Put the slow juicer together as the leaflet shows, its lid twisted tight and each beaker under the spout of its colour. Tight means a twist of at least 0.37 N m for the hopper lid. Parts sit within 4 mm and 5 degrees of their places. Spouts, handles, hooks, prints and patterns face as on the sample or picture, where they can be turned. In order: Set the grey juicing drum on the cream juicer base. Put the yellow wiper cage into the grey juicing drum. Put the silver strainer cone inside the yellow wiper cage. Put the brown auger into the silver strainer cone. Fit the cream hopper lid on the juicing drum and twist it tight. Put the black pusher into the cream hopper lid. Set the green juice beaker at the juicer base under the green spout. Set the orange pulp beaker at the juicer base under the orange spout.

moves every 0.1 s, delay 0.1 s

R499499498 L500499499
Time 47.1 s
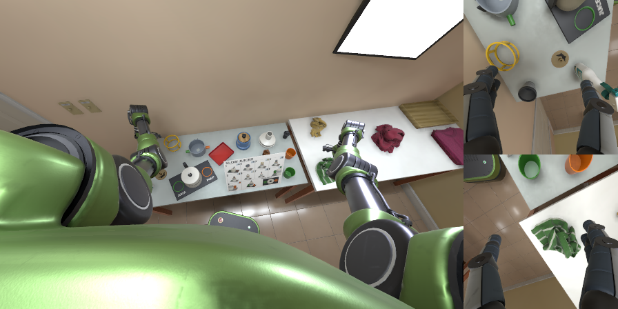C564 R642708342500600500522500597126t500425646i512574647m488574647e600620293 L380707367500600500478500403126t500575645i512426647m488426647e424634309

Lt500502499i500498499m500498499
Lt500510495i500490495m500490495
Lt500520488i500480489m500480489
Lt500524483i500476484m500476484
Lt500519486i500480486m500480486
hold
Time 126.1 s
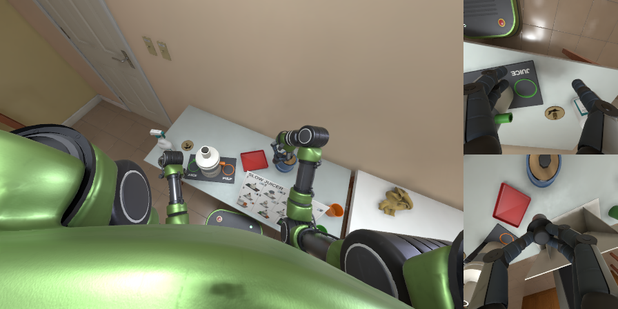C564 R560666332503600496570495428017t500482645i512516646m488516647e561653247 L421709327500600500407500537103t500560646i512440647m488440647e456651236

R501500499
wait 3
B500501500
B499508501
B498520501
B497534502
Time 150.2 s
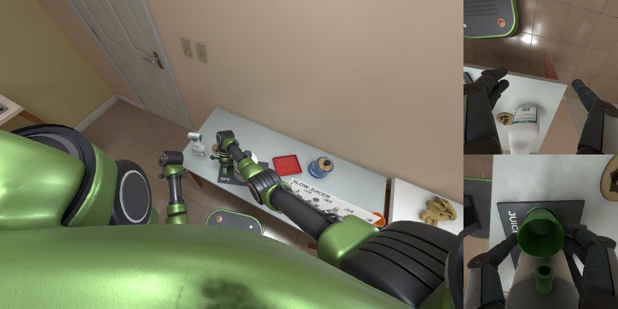C564 R493722339501600501506499600065t500458645i512540646m488540647e532634285 L421709327500600500407500537103t500560646i512440647m488440647e457651236

Rt500493500i500507500m500507500
Rt500495500
hold
hold
hold
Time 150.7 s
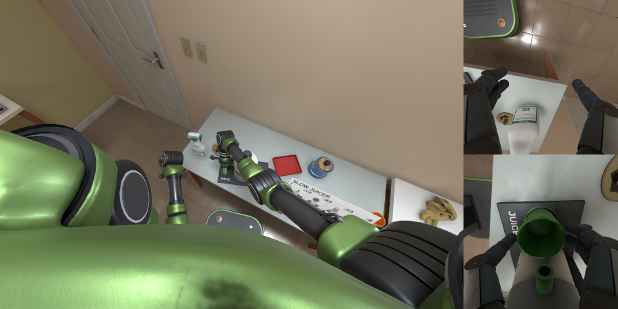C564 R493722338501600501506499600078t500452645i512547646m488547647e532634285 L421709327500600500407500537103t500560646i512440647m488440647e457651236

R501495499
R501488499
R495479499
R485473501
R472469504500502501500
R461468508500504503500
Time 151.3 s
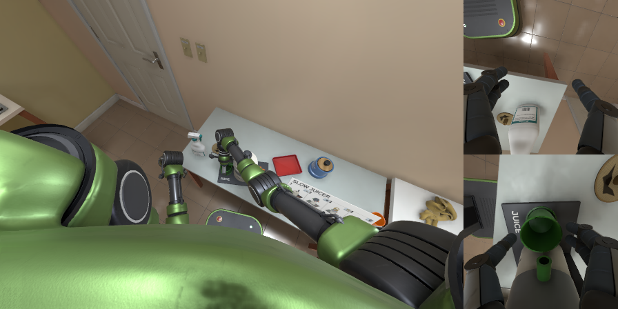C564 R492717339501600501506499600078t500452645i512547646m488547646e532635283 L421709327500600500407500537103t500560646i512440647m488440647e456651236

R464466514500511506500t500493500i500507500m500507500
R481465519498521509500
R507464525495531511500
R532463528493539512500
R552465527491542512500
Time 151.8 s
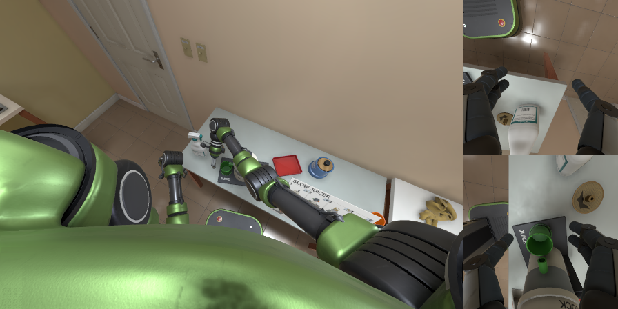C564 R482701347490600499533504594091t500446645i512553646m488553647e534633288 L422709327500600500407500537103t500560646i512440647m488440647e457651236

R564467524491543511500
R572470518491542510500
R576473512492541509500
R578477505492539508500
R580480497492538506500
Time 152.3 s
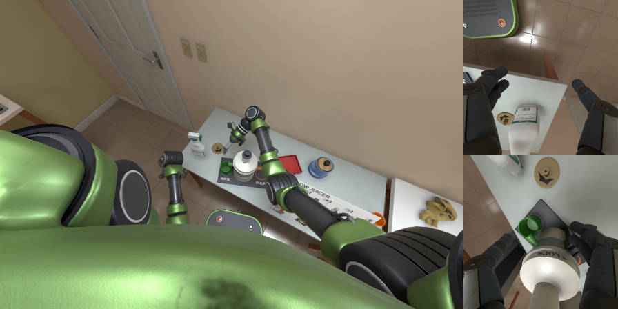C564 R510687356473596498580523555092t500445645i512554646m488554647e553642280 L421709327500600500407500537103t500560646i512440647m488440647e456651236

R580485490492535504500
R580489483492533503500
R578493478493531501500
R577496473493529500500
R575499470493527498500
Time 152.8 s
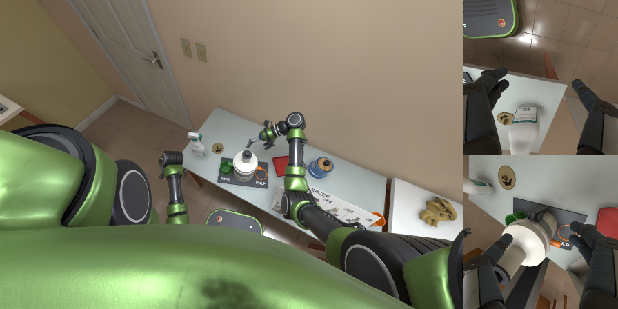C564 R541682352468595502594532510092t500445645i512554646m488554647e563647268 L421709327500600500407500537103t500560646i512440647m488440647e456651236

R574501468493526498500
R573502466493526497500
R573503465493526497500
R572504464493526496500
R572505463493525496500
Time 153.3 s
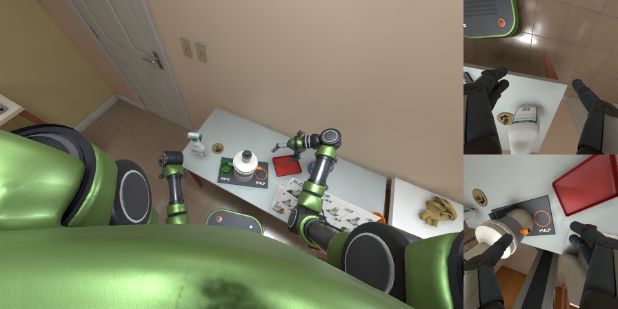C564 R573682339471596505590529469092t500445645i512554646m488554647e569651254 L421709327500600500407500537103t500560646i512440647m488440647e456651236

R571505462494525496500
R572505461494525496500
R571505461494525496500
R571506460494524496500
R570507460494524496500
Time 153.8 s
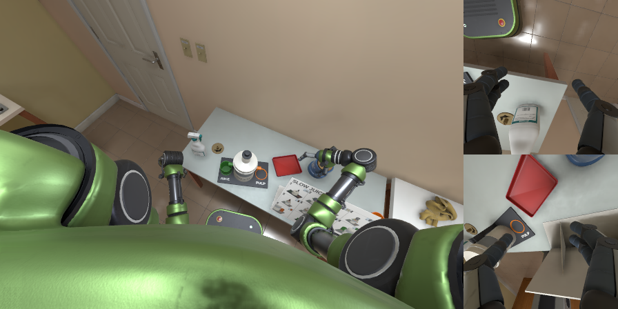C564 R607684321478597506570521432092t500445645i512554646m488554647e572652247 L421709327500600500407500537103t500560646i512440647m488440647e456651236

R570507459494524496500
R570507459494525496500
R570507459494525496500
R570508459495525496500
R570508458495525496500
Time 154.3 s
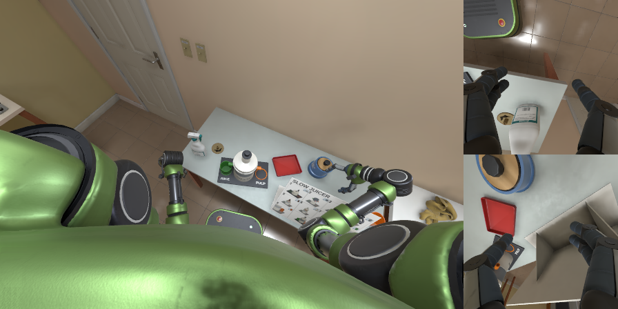C564 R638687304484598505541512409092t500445645i512554646m488554647e580651245 L421709327500600500407500537103t500560646i512440647m488440647e456651236

R570509457495525495500
R569509457495525495500
R568511457496525495500
R567512456496525495500
R566515455496526495500
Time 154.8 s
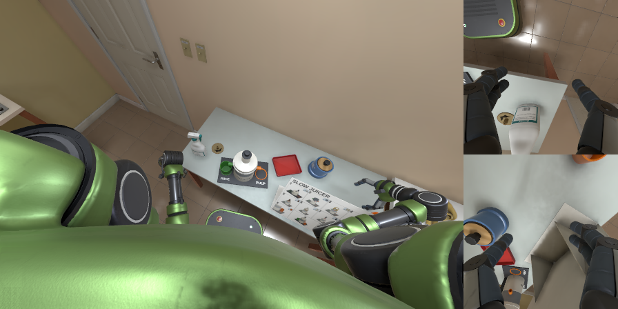C564 R665691287490599504508505400092t500445645i512554646m488554647e590648243 L421709327500600500407500537103t500560646i512440647m488440647e456651236

R565519455496526495500
R560525457496525495500
R552532462496523494500
R538535471497518495500
R522531482498512496500
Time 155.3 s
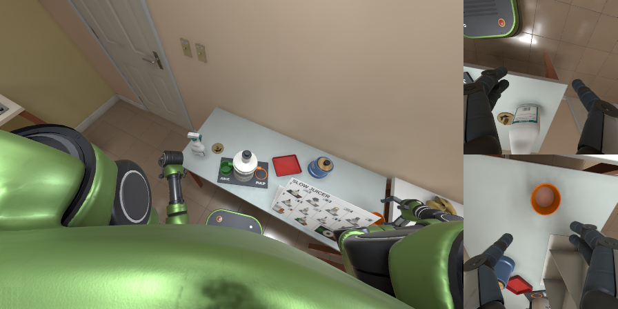C564 R692701269496600502470501405092t500445645i512554646m488554647e603643240 L421709327500600500407500537103t500560646i512440647m488440647e456651236

R510522491
hold
hold
R500500500499500499500
R499500500
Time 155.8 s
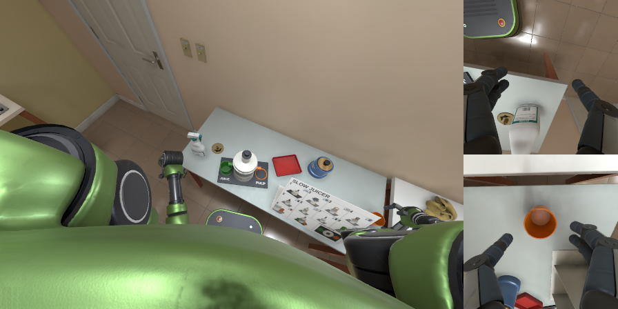C564 R698710264499600501460500408092t500445645i512554646m488554647e606641239 L421709327500600500407500537103t500560646i512440647m488440647e456651236

hold
hold
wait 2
R498498500
hold
R498498500
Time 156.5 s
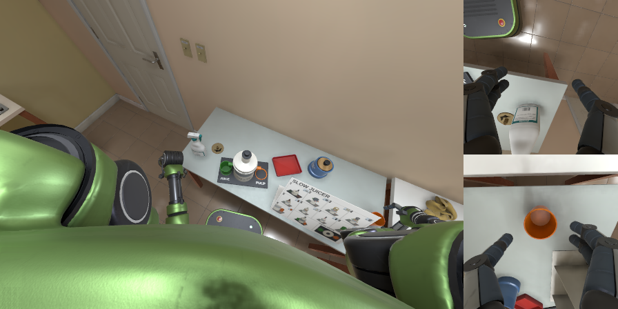C564 R698710264500600500460500408092t500445645i512554646m488554647e606641239 L421709327500600500407500537103t500560646i512440647m488440647e456651236

hold
hold
R499503499t500505500i500495500m500495500
R499509499
R499517499t500505500i500495500m500495500
R499523500t500503500
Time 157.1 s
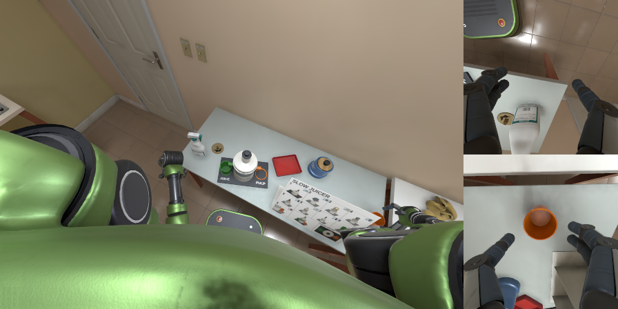C564 R698712264500600500460500408084t500449645i512550646m488550646e606641239 L421709327500600500407500537103t500560646i512440647m488440647e456651236

R499525500t500507500i500494500m500494500
R499524500t500501500i500499500m500499500
R499519499
R499515499
R499509499
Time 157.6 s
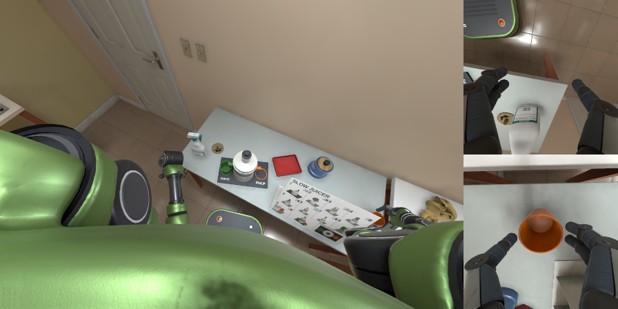C564 R698722264500600500460500408078t500452645i512547646m488547647e609639240 L421709327500600500407500537103t500560646i512440647m488440647e456651236

hold
hold
Rt500504500i500495500m500496500
Rt500512500i500488500m500488500
Rt500512500i500488500m500488500
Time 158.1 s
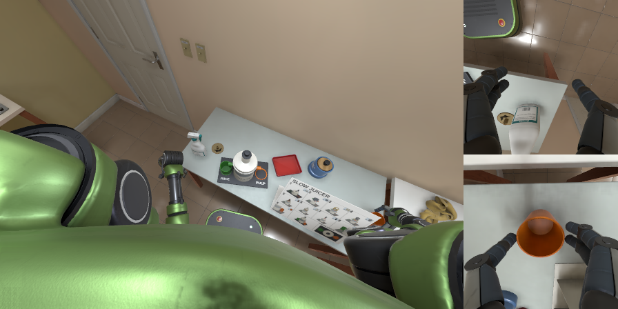C564 R698724264500600500460500408071t500455645i512543646m488544647e610638240 L421709327500600500407500537103t500560646i512440647m488440647e456651236

Rt500512500i500488500m500488500
Rt500502500i500499500m500499500
Rt500506499i500497500m500496500
Rt500511498i500494499m500493499
Ri500493499
Rt500512499i500490499m500490499
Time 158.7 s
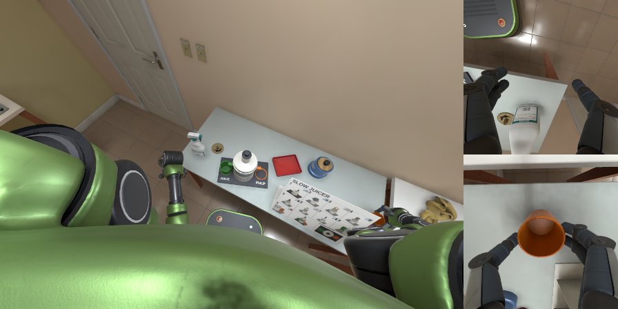C564 R698724264500600500460500408062t500461645i512539647m488540647e610638240 L421709327500600500407500537103t500560646i512440647m488440647e456651236

Rt500511499
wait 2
R499492500
R498483500
R497467502501499500500
R492456506501498501500
R479453517501495501500
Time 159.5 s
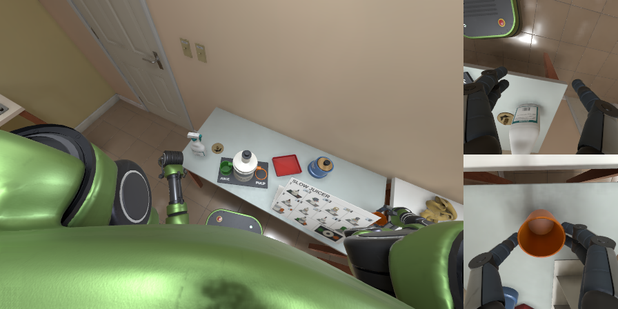C564 R697719265500600500460500408062t500461645i512539647m488540647e608640240 L421709327500600500407500537103t500560646i512440647m488440647e456651236

R464458529500493501500
R451468539499492500500
R443476543499492500500
R438484544499491500500
R436489543500491500500
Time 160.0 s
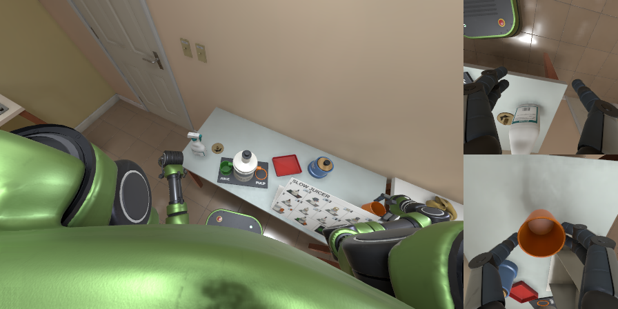C564 R683703277500600500469500405062t500461645i512539647m488540647e593647242 L421709327500600500407500537103t500560646i512440647m488440647e456651236

R434492540500491500500
R433494538500492501500
R432496536500492501500
R431498535501492501500
R430499534501491500500
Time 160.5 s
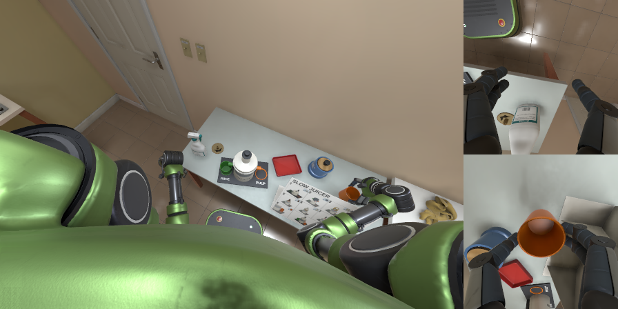C564 R654700295500600499481499402062t500461645i512539647m488540647e574652242 L421709327500600500407500537103t500560646i512440647m488440647e456651236

R430499534501491500500
R431500535500491501500
R432502536500491501500
R433503537500491501500
R433505537500491501500
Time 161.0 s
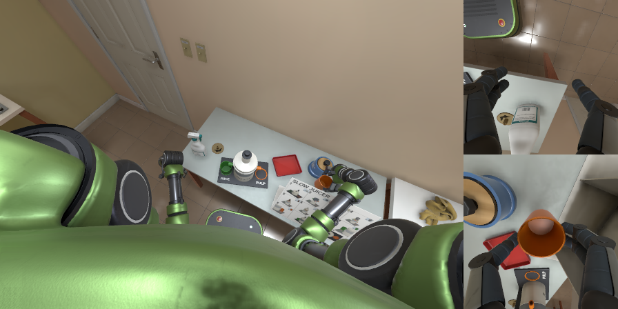C564 R625700311500600499495499400062t500461645i512539647m488540647e561654236 L421709327500600500407500537103t500560646i512440647m488440647e456651236

R433505537499491501500
R432507537499491501500
R431509535499491501500
R431511531499492500500
R429515523499492500500
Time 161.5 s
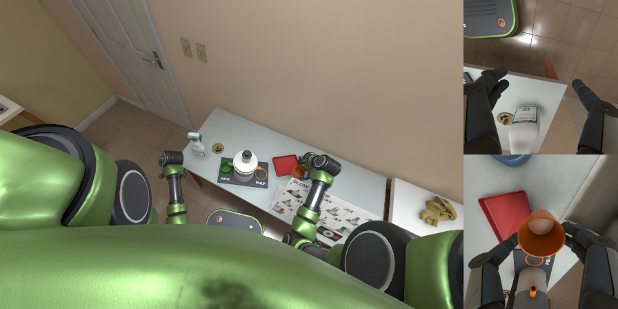C564 R595703327500600496508496400062t500461645i512539647m488540647e559654234 L421709327500600500407500537103t500560646i512440647m488440647e456651236

R429519515500492500500
R434525504502493501500
R443527496504494501500
R458524491504496501500
R472518491
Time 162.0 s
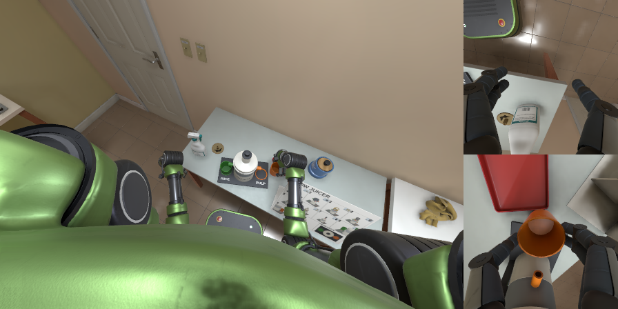C564 R564713332501600497520497402062t500461645i512539647m488540647e559654230 L421709327500600500407500537103t500560646i512440647m488440647e456651236

R486510495502499501500
hold
R499501499501500501500
hold
hold
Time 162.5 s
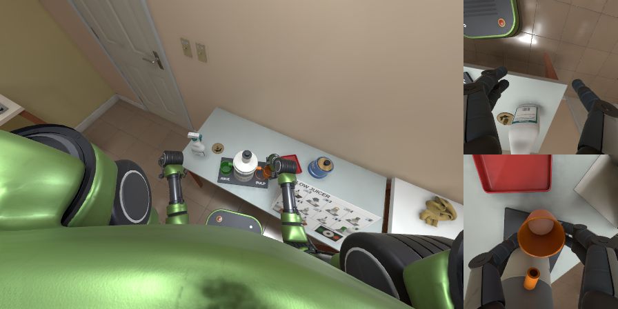C564 R559717331500600500521500402062t500461645i512539647m488540647e559654228 L421709327500600500407500537103t500560646i512440647m488440647e456651236

hold
hold
R501499499
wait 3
R495501500
R488502501
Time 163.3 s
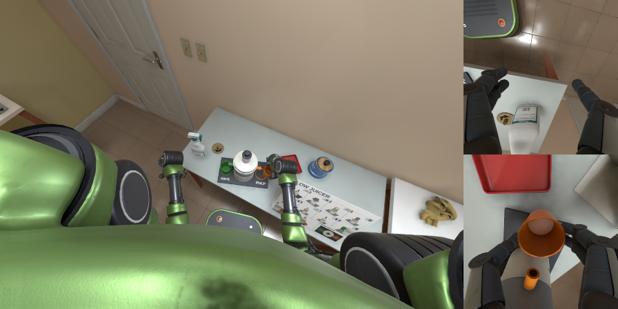C564 R559717331500600500521500402062t500461645i512539647m488540647e559654228 L421709327500600500407500537103t500560646i512440647m488440647e456651236

R480504503
R477505503
R480507503499500500500
R486509501
R493509500
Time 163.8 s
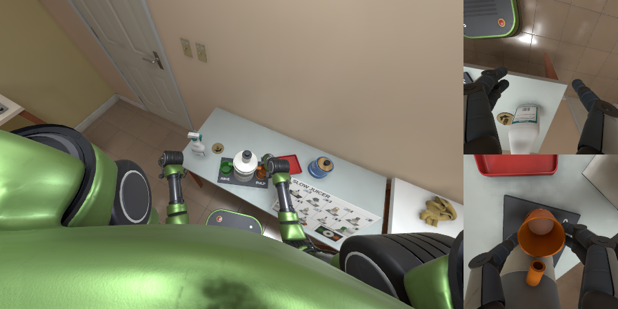C564 R551720332500600499521499402062t500461645i512539647m488540647e559654230 L421709327500600500407500537103t500560646i512440647m488440647e456651236

R497509499
hold
R500503499
hold
hold
Rt500508499i500493499m500492499
